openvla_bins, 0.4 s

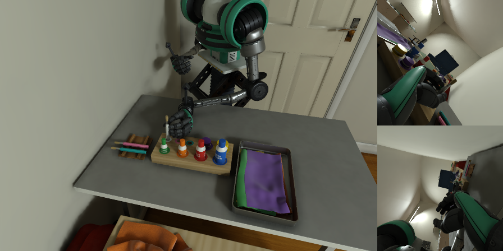R 1 -316 1112, 70 -5 -71, -54 61 -57, 18, tips 15 30 125, 21 63 125, 4 63 125, -13 63 121, -28 66 110. L -71 2 862, -72 36 -60, -70 -35 63, 15, tips 15 -31 124, 21 -62 126, 4 -61 125, -13 -60 122, -28 -59 109. Base. Camera 630, 1 -79 -61

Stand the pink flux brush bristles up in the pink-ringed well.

128 128 128 128 128 128 48 128 128 128 128 128 128 128 128 128 128 128 128 128 128 128 138 110 141 132 143 118 48 128 128 128 128 126 128 128 126 129 128 124 128 128 122 128 128 128 128
